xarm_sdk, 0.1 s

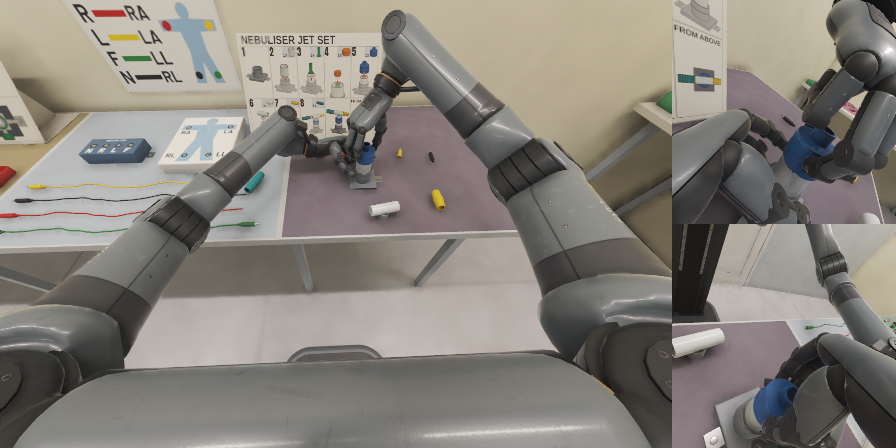R 608 -99 107, 0 -1 -100, -57 82 -1, 40, tips 17 16 123, 26 73 125, 6 72 125, -14 43 56. L 616 -93 56, -60 -70 -38, -76 65 -1, 43, tips 17 -6 124, 27 -87 125, 6 -44 75, -13 -40 67. Base. Camera 122 -3 483, 57 -2 -82, -4 -100 0
right.set_servo_cartesian([608.2, -99.0, 107.4, -179.4, -0.4, -145.4])
right.set_gripper_position(352)
right.move_thumb(17.2, 16.0, 123.5)
right.move_index(25.9, 72.7, 124.7)
right.move_middle(5.6, 71.9, 124.6)
right.move_ring(-13.6, 43.0, 56.2)
left.set_servo_cartesian([616.3, -92.5, 55.8, -178.8, -67.8, -131.7])
left.set_gripper_position(379)
left.move_thumb(16.9, -6.0, 123.8)
left.move_index(27.2, -86.7, 125.4)
left.move_middle(5.6, -43.9, 74.9)
left.move_ring(-13.1, -40.2, 67.1)
base.move(0.0, 0.0, 0.0)

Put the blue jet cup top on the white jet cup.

right.set_servo_cartesian([607.5, -99.9, 104.2, -179.5, 0.3, -145.4])
right.set_gripper_position(219)
right.move_thumb(21.2, 53.1, 112.4)
right.move_index(23.9, 53.1, 119.6)
right.move_middle(5.6, 53.8, 118.3)
right.move_ring(-13.4, 42.6, 56.5)
left.set_servo_cartesian([616.3, -92.6, 55.8, -178.8, -67.8, -131.7])
left.set_gripper_position(383)
left.move_thumb(17.0, -5.6, 123.8)
left.move_index(27.1, -86.9, 125.3)
left.move_middle(5.6, -43.4, 74.6)
left.move_ring(-13.1, -40.2, 67.2)
